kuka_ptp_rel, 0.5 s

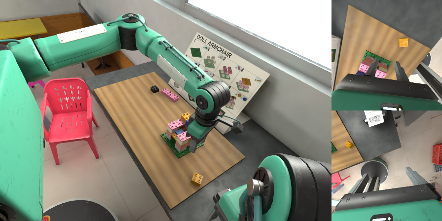R joints 115 69 -91 122 -71 104 -125, 443 -335 267, 0 0 -100, 0 -100 0, 110. L joints 97 12 -98 88 97 -84 11, 583 -36 114, 1 1 -100, -90 -44 -1, 48. Torso joints 607. Base. Camera 288 -346 642, 34 64 -69, 92 -39 8

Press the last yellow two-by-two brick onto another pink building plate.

R: PTP_REL {A1 0.05, A2 -0.12, A3 0.03, A4 -0.02, A5 0.07, A6 0.05, A7 0.11}
L: PTP_REL {A1 -3.42, A2 -8.66, A3 -2.36, A4 -4.17, A5 -2.40, A6 3.32, A7 17.27}
